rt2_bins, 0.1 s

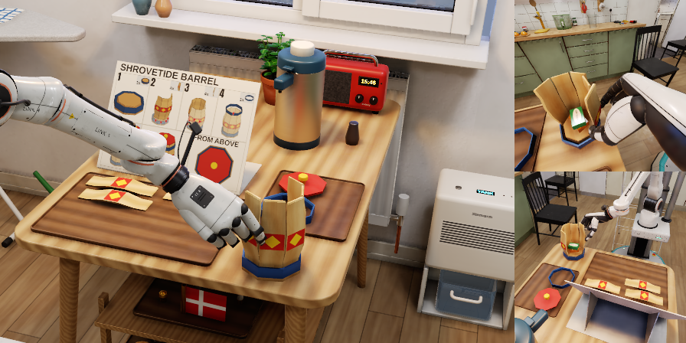R 546 -390 868, 51 -32 -80, -54 -84 0, 32, tips 21 30 177, 21 103 178, 9 64 89, -14 61 79, -31 59 72. Base. Camera -829 -774 1772, 85 23 -47, 28 -96 4

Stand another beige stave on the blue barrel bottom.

0 128 128 127 128 128 128 196 128 125 128 128 131 128 128 128 128 128 128 128 128 128 128 128 128 128
